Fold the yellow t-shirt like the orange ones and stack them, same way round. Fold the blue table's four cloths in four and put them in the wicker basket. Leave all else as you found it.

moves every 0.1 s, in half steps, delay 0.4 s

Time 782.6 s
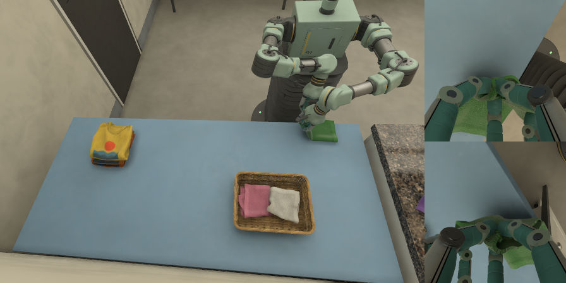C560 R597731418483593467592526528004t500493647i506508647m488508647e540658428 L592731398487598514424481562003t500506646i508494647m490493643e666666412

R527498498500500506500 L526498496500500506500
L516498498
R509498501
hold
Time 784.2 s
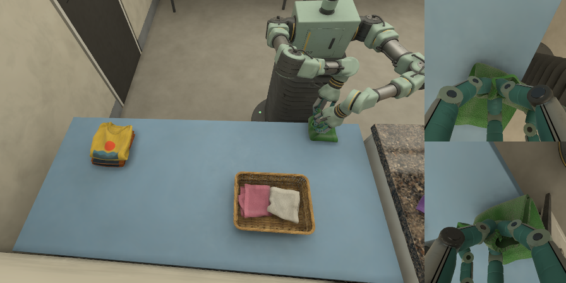C560 R611732416470591471589538526004t500493647i506507647m488508646e562657424 L607733395474595516426469560003t500506646i508494647m490493643e686670412

R545540500509504514500 L549538494501498515500
R539540500509502512500 L543542495500498513500
R533540503506502511500 L535540496502500510500m529517475
R522536502505502507500 L526536496501500508500
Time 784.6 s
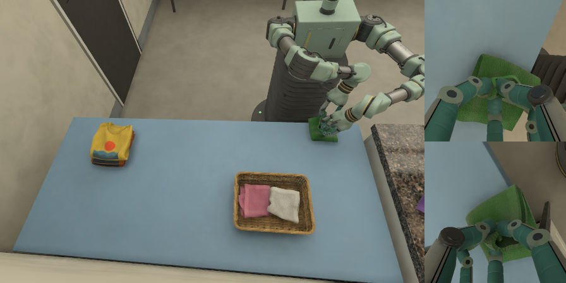C560 R619737416461589476586545526004t500493647i506507647m488508646e575660424 L616737394465592517429462560003t500507646i508494647m490493643e698676414

R517532504504502505500 L518530497500500506500
R508520504 L510520498
R504510505 L504510499
hold
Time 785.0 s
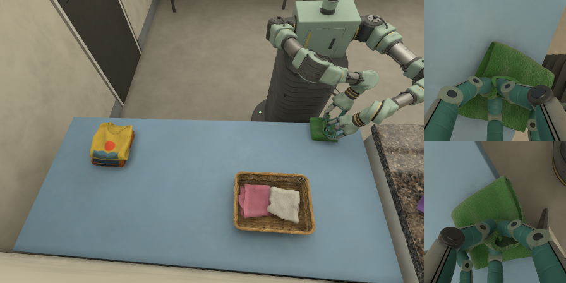C560 R625744415455587481583549527004t500493647i506507647m488507646e586665424 L623744393458589518432456559003t500507646i508494647m490494643e708683417

hold
hold
R499498503 L499498503
hold
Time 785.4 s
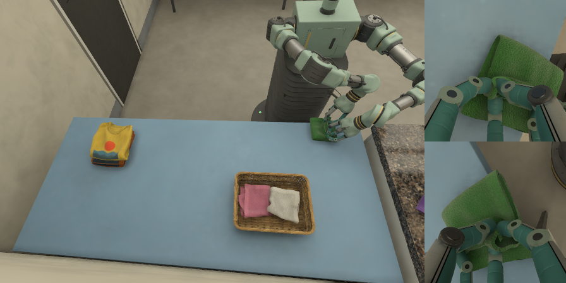C560 R627747415453587482582550527004t500493647i506507647m488507646e590668425 L625747393456588518433455559003t500507646i508494647m490494643e710687418

hold
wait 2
R499498503 L499498503
hold
hold
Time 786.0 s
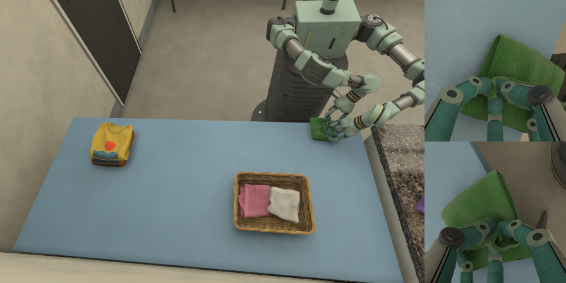C560 R627747415453587482582550527004t500493647i506507647m488507646e590668425 L625748393456588518433455559003t500507646i508494647m490494643e711687418

hold
R495498504i465476463m537479467 L497496499t500471478i463523463
R494498507t500521484i475482475m527484478 L495494498t500482486i473517476m520512485
Rt500497495i499495493m505496494 L494494496t500505497i497503494m501501498
Rt500480499i518506499m488506500 Lt500521500i516492499m486492503
R496496506t500478500i521509500m486509501 L495496498499500498500t500523501i519489500m484489504
R497496503501498497500t500479501i523512502m484511502 L496496500t500521502i521488502m483488505
R497496503t500491500i511506501m492506501 L496496500499500496500t500508501i510494501m492495502
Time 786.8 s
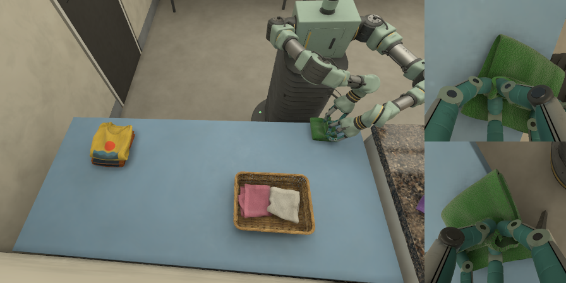C560 R627747415453587482582550527004t500492647i506507647m488507646e590668424 L625748393456588518433455559003t500507646i508494647m490494643e711687418

R497496503500498496500t500499501i503502501m498502501 L497496499499500496500t500501500i503499500m498499500
R498498507502500493500i498500500m501499500 L499496498497502493500i498501499m503502499
R501496508501500487500t500502500i498499500 L501496497498502488500t500491497i488507496m512507495
R504498509501500485500t500501500m501499500 L503496497498502484500t500484494i480512491m520512491
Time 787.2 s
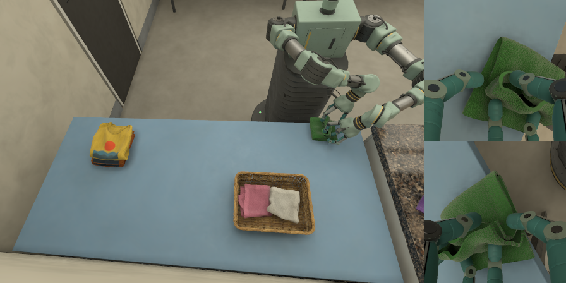C560 R627747416453587482582550527040t500470646i524513646m476514646e590668424 L624747392457588518433455559041t500530646i524486646m476486646e710686418

R507496508501498480500 L505496496497500482500t500483493i479512490m521512490
R512496508500498478500 L511496496498500477500t500491497i489506496m511506496
R518494508501498474500 L518494496497502475500t500499501i500500502m500500502
R522492509503498473500 L522492496498502473500t500504504i506497506m495497506
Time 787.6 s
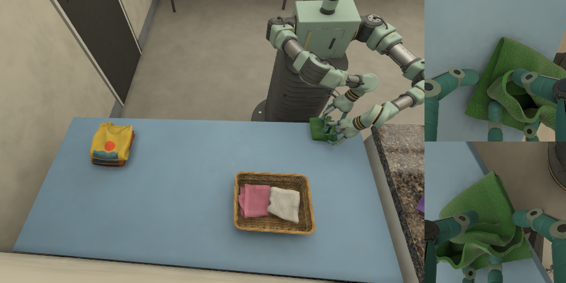C560 R627747416457588483584547528045t500469647i527515646m473515646e588669424 L625747391460590517432458560041t500530646i525486645m476486645e708685417

R522486507503498473500 L520486497496502474500i506496505m494496505
R517474506501498474500 L518474496496502474500t500502503
R514460508500498477500 L511460496498502477500t500499501i501499502m499499502
R507452508500498478500 L506450493499502479500t500499501m499500502
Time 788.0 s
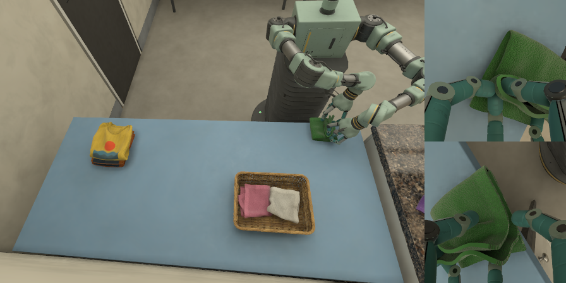C560 R629747417467593483588537529044t500470647i526515646m474515647e582670422 L627747390470594516427467560006t500516641i508496639m493496639e704681416

R501446508502498482500 L499446492499502481500t500504502i507496503m493496503
R492448507503498484500 L491448493497502482500t500512501i513493502m487493502
R481450507501498485500 L480450493498500484500t500511501m488493501
R471454509501500487500 L472454493499500485500
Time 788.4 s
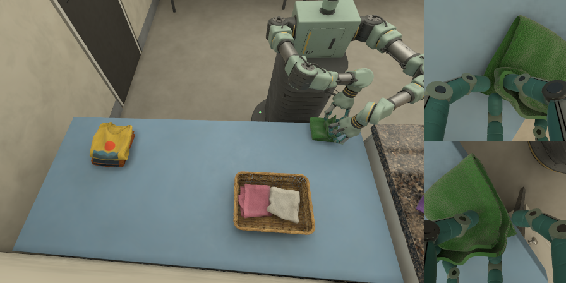C560 R633744418481597483592523530044t500470647i526515646m474515647e576672421 L630744389484598515424478562017t500519645i513492644m487492644e700674415

R466458511501500487500 L466458496500500487500i503498500
R464462511502500489500 L464462496498502490500
R467468510501498491500 L467468497499502492500
R477478507 L476476498
